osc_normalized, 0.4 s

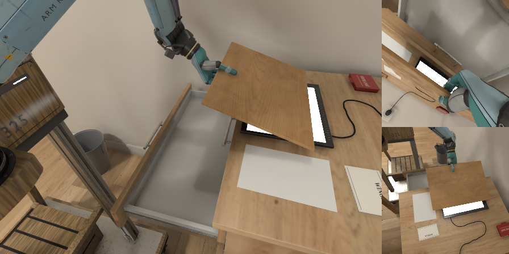R 603 471 957, 100 -1 -2, -2 0 -100, 3, tips 16 38 124, 21 55 125, 6 56 125, -12 55 121, -27 52 109. Camera 672 -172 1290, -24 72 -65, 96 29 -3

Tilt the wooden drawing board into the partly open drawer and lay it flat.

[-0.079, -0.005, 0.064, 0.000, 0.000, 0.000, 1.00, 0.000, 0.000, 0.000, 0.000, 0.000, 0.000, 0.000, 0.000, 0.000, 0.000, 0.000, 0.000, 0.000, 0.000, 0.000]
